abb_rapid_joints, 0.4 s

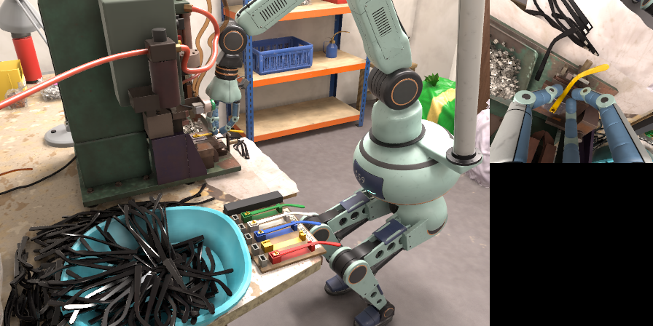R joints 12 8 103 2 46 -101, 491 -100 94, 17 -5 -98, 3 100 -5, 14, tips 0 -24 148, 8 5 146, -11 6 148. Torso joints 50. Base. Camera 847 926 593, -34 -80 -49, -92 40 -3
MoveAbsJ [11.8,7.6,103.3,2.3,45.6,-101.4], vmax, fine, tool0;
g_MoveTo 14.3;
Set_thumb [0.0,-23.5,147.6];
Set_index [8.1,4.6,146.1];
Set_middle [-11.2,5.8,148.0];
Set_torso [50.5];
Set_base [0.0,0.0,0.0];

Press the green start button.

MoveAbsJ [20.7,6.0,104.8,8.9,48.2,-114.5], vmax, fine, tool0;
g_MoveTo 11.3;
Set_thumb [0.0,-21.9,146.5];
Set_index [8.2,4.7,146.1];
Set_middle [-9.6,5.3,146.9];
Set_base [-0.1,0.1,0.0];
